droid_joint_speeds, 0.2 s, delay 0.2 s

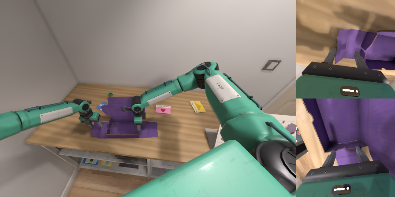R joints 84 31 -118 97 80 -60 2, 546 -142 74, 0 1 -100, 93 -38 0, 66. L joints 83 22 -118 71 101 -56 23, 655 132 66, -5 -11 -99, -39 -92 12, 61. Torso joints 806. Base. Head -23 45. Camera 123 -31 750, 66 -28 -70, -39 -92 0

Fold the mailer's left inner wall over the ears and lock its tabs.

[0.00, 0.00, 0.00, 0.01, 0.00, 0.00, 0.01, 0.36, -0.43, 0.09, 0.57, -0.66, 0.71, -0.36, -1.07, 0.46, 0.001, -0.001, 0.000, 0.00, 0.00, 0.00]
